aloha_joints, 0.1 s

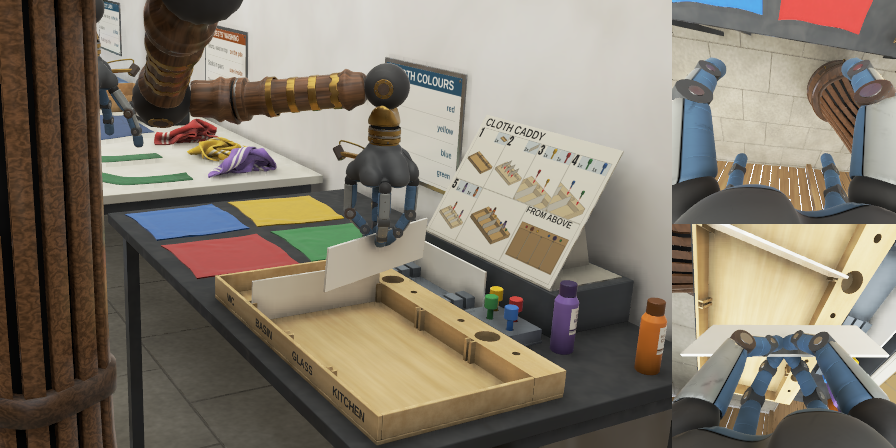R joints -58 61 101 126 -60 -99 -14, 505 -301 1013, 0 0 -100, 59 -81 0, 6, tips 0 -13 177, 11 -2 177, -1 12 176, -12 1 176. L joints 89 69 -92 131 73 -102 156, 465 426 1109, 0 0 -100, 42 -91 0, 195, tips 0 110 179, 110 0 179, 0 -110 179, -110 0 179. Torso joints 503. Base. Camera -902 -1104 1521, 81 52 -29, 55 -84 3
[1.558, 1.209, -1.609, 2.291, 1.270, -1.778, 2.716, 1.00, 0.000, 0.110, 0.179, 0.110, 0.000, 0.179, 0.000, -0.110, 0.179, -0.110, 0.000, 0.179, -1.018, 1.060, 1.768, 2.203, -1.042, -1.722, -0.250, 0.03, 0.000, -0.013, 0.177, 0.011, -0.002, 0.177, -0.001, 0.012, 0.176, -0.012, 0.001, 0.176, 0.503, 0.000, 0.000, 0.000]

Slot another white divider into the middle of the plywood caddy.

[1.558, 1.209, -1.609, 2.291, 1.270, -1.778, 2.715, 1.00, 0.000, 0.110, 0.179, 0.110, 0.000, 0.179, 0.000, -0.110, 0.179, -0.110, 0.000, 0.179, -1.039, 1.084, 1.816, 2.264, -1.043, -1.705, -0.182, 0.00, -0.002, 0.005, 0.165, -0.010, 0.014, 0.162, 0.004, -0.009, 0.163, 0.009, -0.013, 0.162, 0.503, 0.000, 0.000, 0.000]
